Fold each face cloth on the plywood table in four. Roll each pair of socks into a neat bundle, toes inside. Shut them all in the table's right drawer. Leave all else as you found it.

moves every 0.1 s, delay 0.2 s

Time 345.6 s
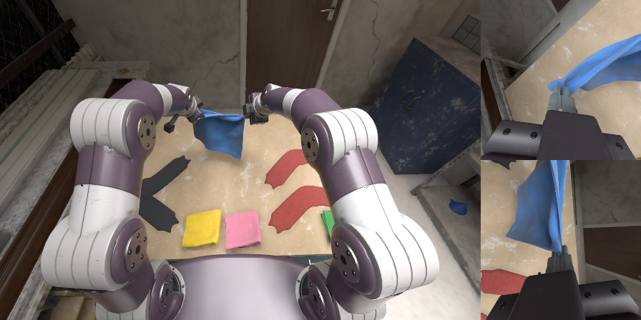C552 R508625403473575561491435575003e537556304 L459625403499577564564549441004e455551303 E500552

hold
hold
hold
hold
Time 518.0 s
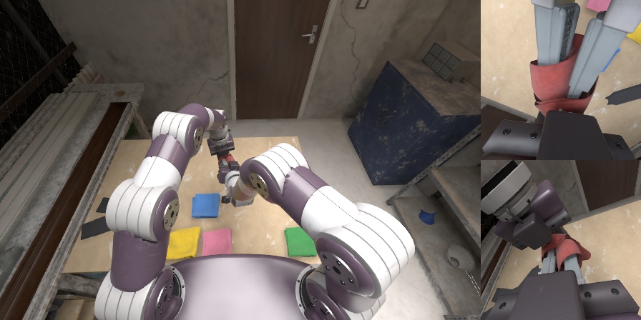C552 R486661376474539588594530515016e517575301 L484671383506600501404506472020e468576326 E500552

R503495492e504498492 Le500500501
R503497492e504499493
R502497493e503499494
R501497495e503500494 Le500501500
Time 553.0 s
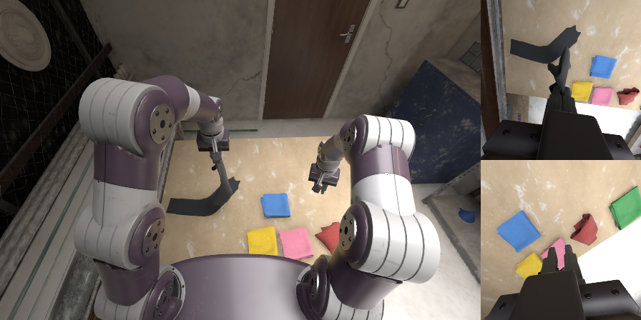C552 R578676351514599498592486464016e559565310 L480640360500600507600499501005e464543301 E500552

hold
hold
hold
hold
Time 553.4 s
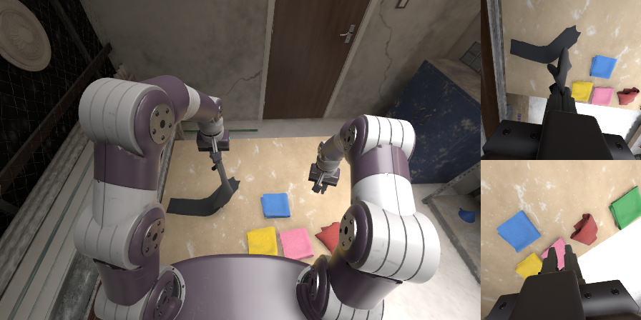C552 R578676351514599498592486464016e559565310 L480640360500600507600499501005e464543301 E500552

hold
hold
hold
hold
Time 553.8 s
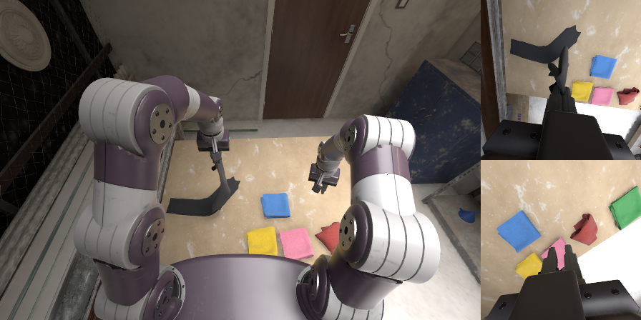C552 R578676351514599498592486464016e559565310 L480640360500600507600499501005e464543301 E500552

hold
hold
hold
hold
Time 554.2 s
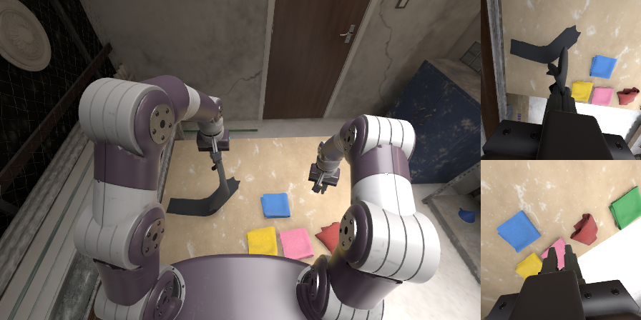C552 R578676351514599498592486464016e559565310 L480640360500600507600499501005e464543301 E500552

hold
hold
hold
hold
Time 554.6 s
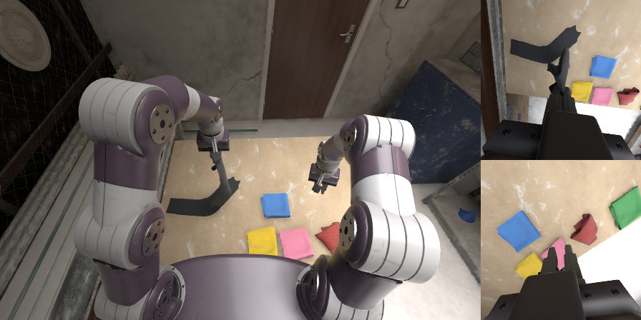C552 R578676351514599498592486464016e559565310 L480640360500600507600499501005e464543301 E500552

hold
hold
hold
hold
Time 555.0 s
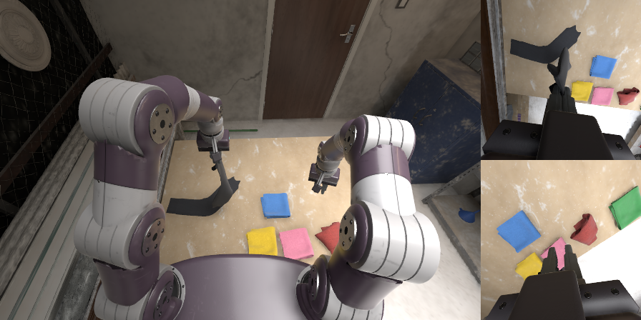C552 R578676351514599498592486464016e559565310 L480640360500600507600499501005e464543301 E500552

hold
hold
hold
hold
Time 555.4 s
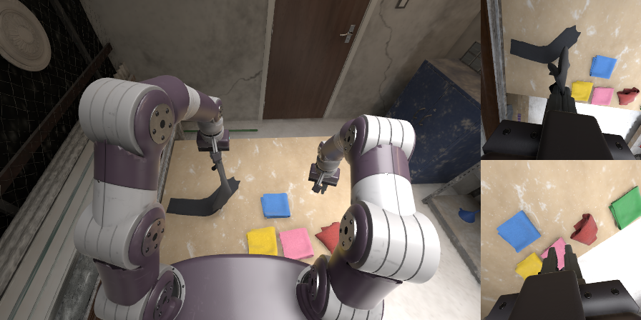C552 R578676351514599498592486464016e559565310 L480640360500600507600499501005e464543301 E500552

hold
hold
hold
hold
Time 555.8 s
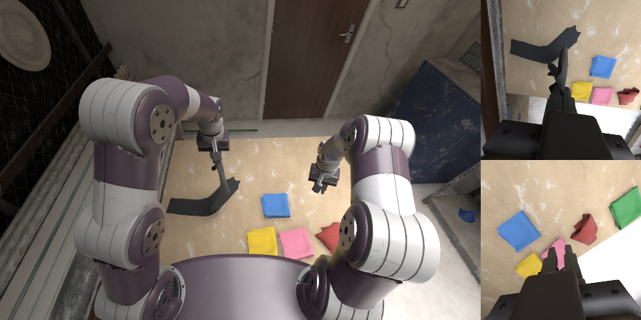C552 R578676351514599498592486464016e559565310 L480640360500600507600499501005e464543301 E500552

hold
hold
hold
hold
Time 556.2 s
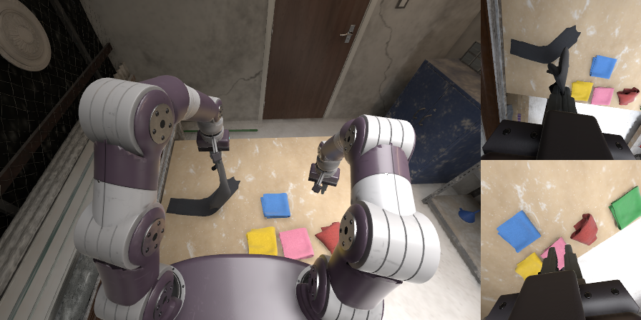C552 R578676351514599498592486464016e559565310 L480640360500600507600499501005e464543301 E500552

hold
hold
hold
hold
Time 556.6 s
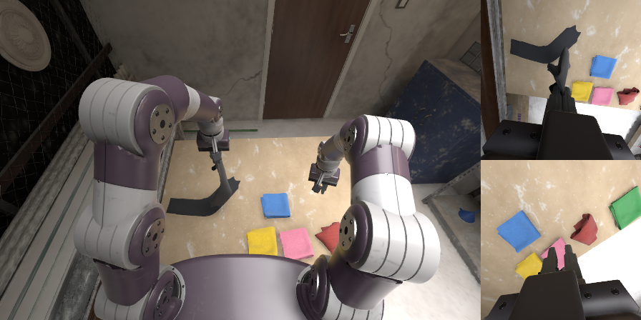C552 R578676351514599498592486464016e559565310 L480640360500600507600499501005e464543301 E500552

hold
hold
hold
hold
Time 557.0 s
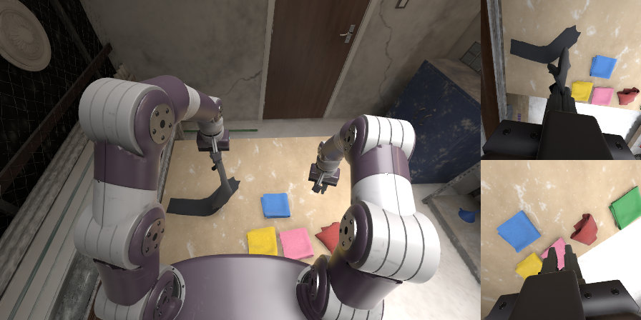C552 R578676351514599498592486464016e559565310 L480640360500600507600499501005e464543301 E500552

hold
hold
hold
hold
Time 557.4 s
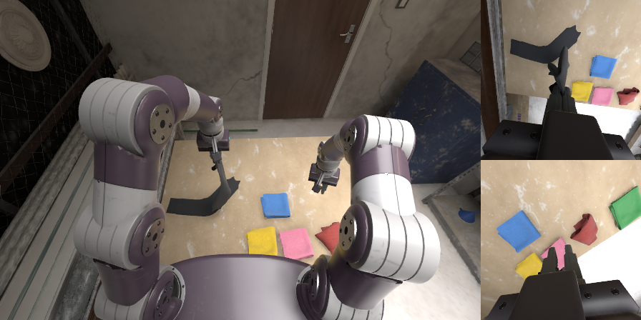C552 R578676351514599498592486464016e559565310 L480640360500600507600499501005e464543301 E500552

hold
hold
hold
hold
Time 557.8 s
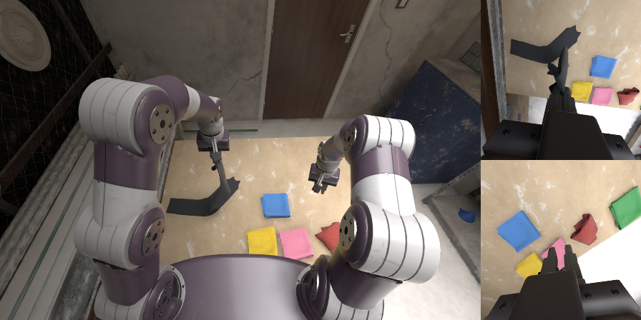C552 R578676351514599498592486464016e559565310 L480640360500600507600499501005e464543301 E500552

hold
hold
hold
hold
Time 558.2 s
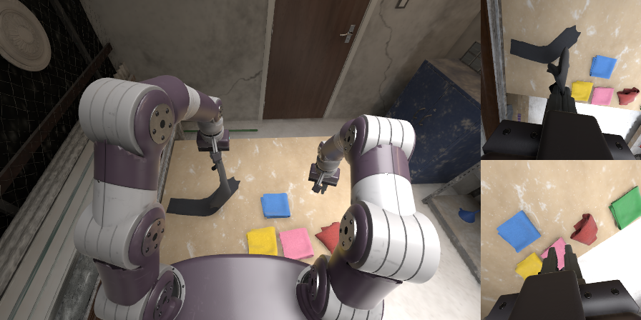C552 R578676351514599498592486464016e559565310 L480640360500600507600499501005e464543301 E500552

hold
hold
hold
hold
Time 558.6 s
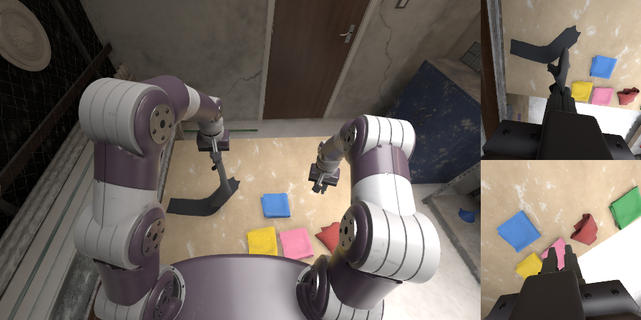C552 R578676351514599498592486464016e559565310 L480640360500600507600499501005e464543301 E500552

hold
hold
hold
hold
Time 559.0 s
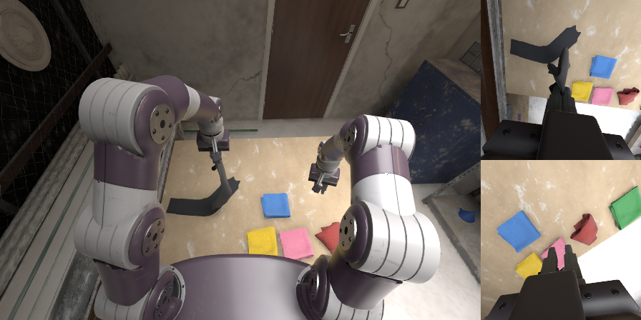C552 R578676351514599498592486464016e559565310 L480640360500600507600499501005e464543301 E500552

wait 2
L500500501500503500500
L502500503501507500500
L504500506502510500500
L505500508502512500500
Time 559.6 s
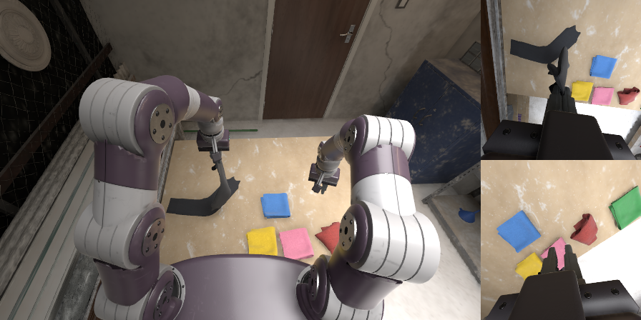C552 R578676351514599498592486464016e559565310 L480640361501600507600499499005e464543302 E500552

L506500509502513500500
L506501509502513501500
L506501509502512501500
L506501509502512500500
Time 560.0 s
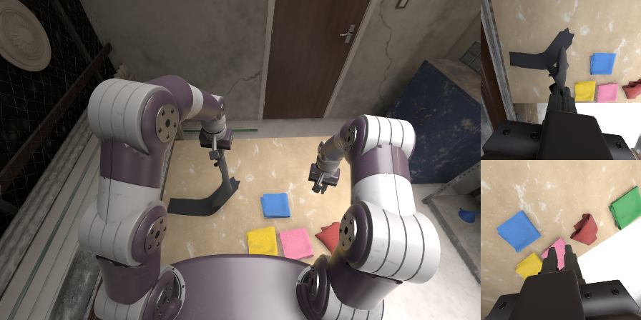C552 R578676351514599498592486464016e559565310 L483640364502600509598500482005e465544304 E500552

L506501509503513500500
L506501509503513500500
L506502508502513500500
L507502509502513500500
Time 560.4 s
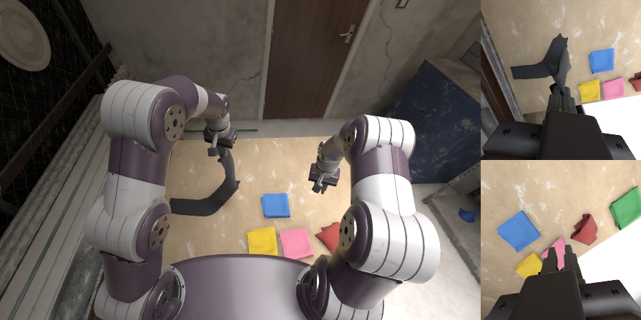C552 R578676351514599498592486464016e559564310 L486641369503599512593502464005e467546306 E500552

L507502509502513501500
L507502509503513501500
L507502509503513500500
L506502508502513500500
